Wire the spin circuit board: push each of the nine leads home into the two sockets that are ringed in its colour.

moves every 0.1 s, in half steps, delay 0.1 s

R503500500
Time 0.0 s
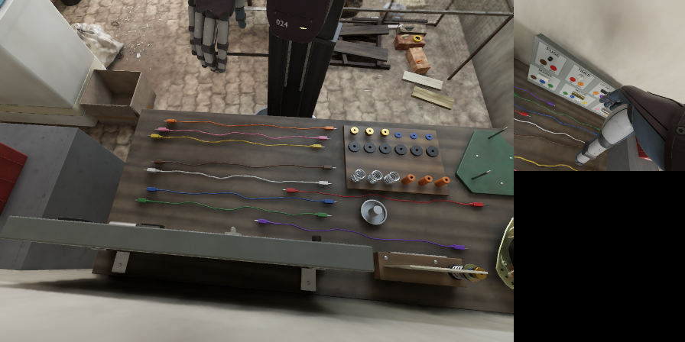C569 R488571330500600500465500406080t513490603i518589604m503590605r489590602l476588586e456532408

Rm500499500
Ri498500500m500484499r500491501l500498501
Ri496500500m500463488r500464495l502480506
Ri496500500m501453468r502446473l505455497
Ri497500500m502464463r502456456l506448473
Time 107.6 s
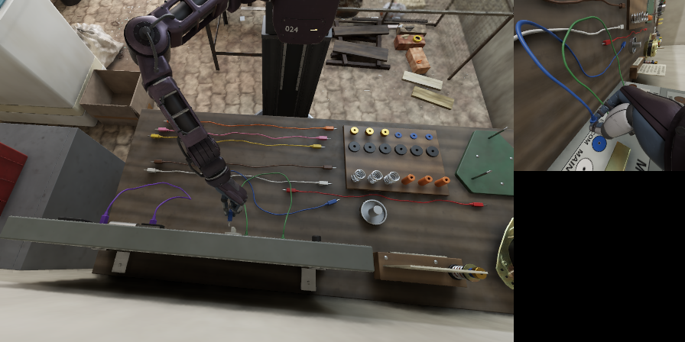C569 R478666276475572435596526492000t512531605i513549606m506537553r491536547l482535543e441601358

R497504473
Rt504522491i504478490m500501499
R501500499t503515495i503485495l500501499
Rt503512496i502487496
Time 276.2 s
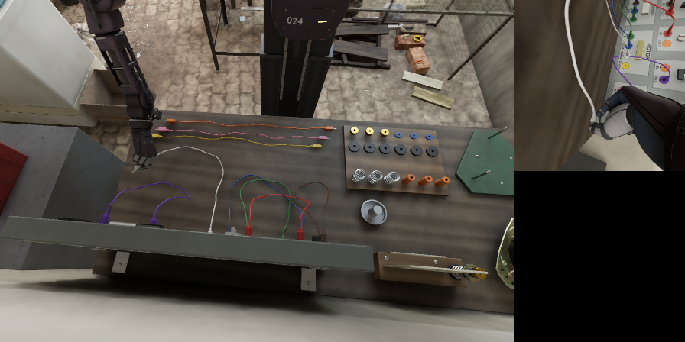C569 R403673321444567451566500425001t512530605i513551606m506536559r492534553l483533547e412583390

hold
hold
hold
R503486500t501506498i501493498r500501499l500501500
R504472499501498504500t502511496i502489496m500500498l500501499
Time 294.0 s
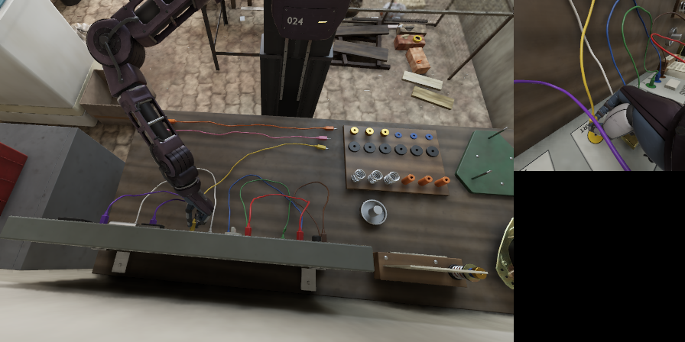C569 R452668273461558429586550493001t515529605i513548606m506538553r492536547l482535543e425592353

hold
Rt500513496
hold
hold
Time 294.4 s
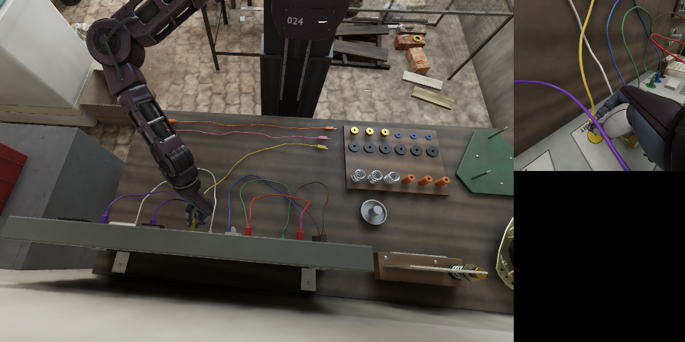C569 R452668273461558429586550493001t515529605i514548606m506538553r492536547l482535543e425592353

hold
R503500503
hold
R503500503
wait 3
R503498497497494500500
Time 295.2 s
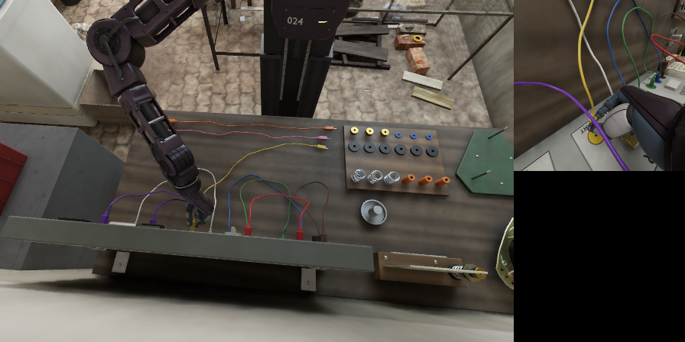C569 R453668273461558429586550493001t514529605i514548606m506538553r492536547l482535543e425592353

R503496492496488501500
R503496492
R503498494t499513496
R503498494
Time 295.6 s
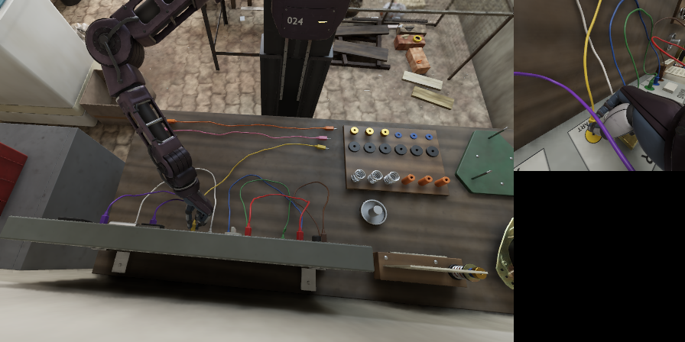C569 R453667271464557426586550497001t514529605i514548606m506538553r492536547l482535543e426591352

R502498493
R500498492
R500498489
R502498487
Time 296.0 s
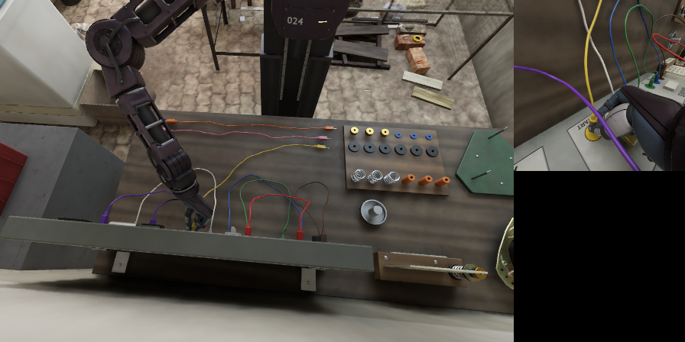C569 R453667270464557426586550497001t513529605i514548606m506538553r492536547l482535543e427590350

R501498486t501515494i503483493
R501498486t500518493i503481492
Rt500520492i502478490
Rt501522491i500476488
